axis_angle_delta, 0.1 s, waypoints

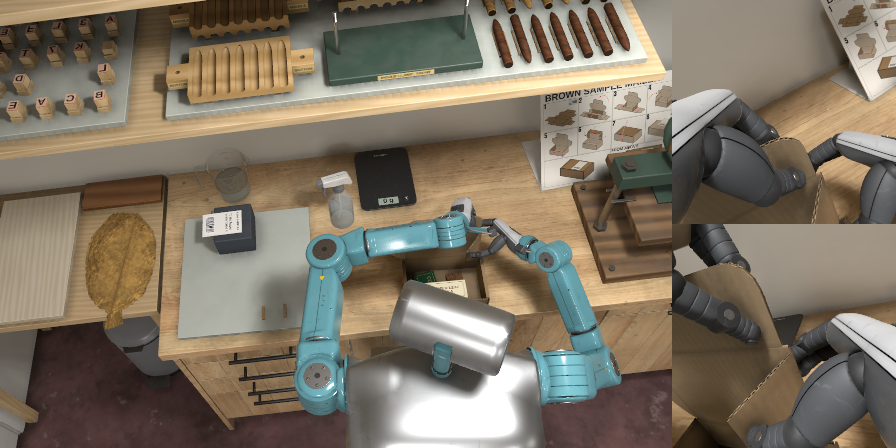R 490 -135 156, -2 87 -50, 100 2 0, 51, tips 15 9 123, 21 75 125, 4 75 125. L 497 -135 228, 6 -36 -93, -100 -3 -6, 0, tips 16 -39 124, 21 -50 125, 4 -51 124. Base. Camera -391 107 1676, 53 6 -84, -1 -100 -8

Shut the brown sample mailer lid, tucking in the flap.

right position: 0.2 0.0 0.0; rotation: 0.01 0.35 0.94 0.9; thumb: 0.1 0.1 0.0; index: -0.1 -0.1 0.0; middle: 0.0 0.0 0.0
left position: 0.0 -0.1 -0.9; rotation: 0.95 0.27 -0.19 0.7; thumb: 0.2 -2.5 -1.1; index: -0.2 2.2 -1.1; middle: 0.0 0.4 -0.2
base: 0.0 0.0 0.0
